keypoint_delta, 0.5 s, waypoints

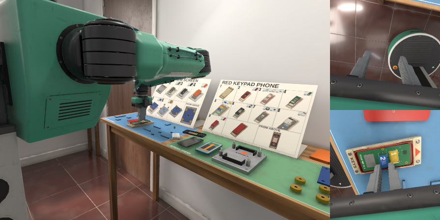R -122 264 999, -1 100 0, 72 1 70, 14. L -401 217 989, 0 100 -1, 70 0 -72, 56. Base. Camera 305, 1 21 98, 100 -3 0

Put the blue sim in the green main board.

R500512498504500506497499500 L500500500 B500500500
